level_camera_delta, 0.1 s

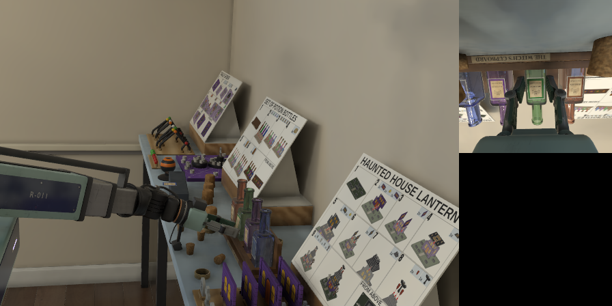R 36 574 1441, 92 34 21, -22 0 97, 40. Base. Camera 1429, 1 25 97, 100 -5 0

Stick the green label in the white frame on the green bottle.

R500500500500500501507 B500500500
